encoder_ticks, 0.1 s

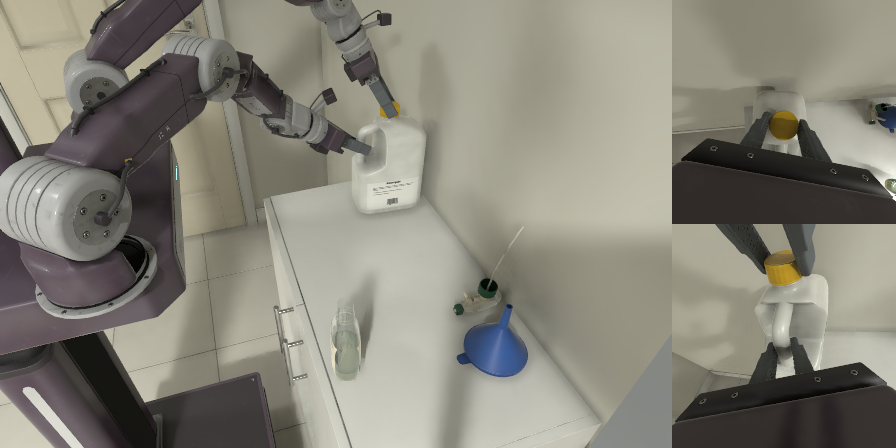R joints -50 71 66 77 -27 -55, 573 240 973, 78 23 -58, 29 -96 1, 24. L joints 11 46 74 24 35 -45, 641 234 1069, 47 -15 -87, -30 -95 0, 47. Torso joints 756. Camera 247 -672 1529, 21 74 -64, 96 -29 -3
1480,2856,2797,2922,1735,1423,24,2168,2576,2890,2323,2446,1540,47,756

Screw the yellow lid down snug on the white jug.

1481,2858,2795,2921,1732,1428,1,2209,2649,2749,2387,2611,1295,37,756
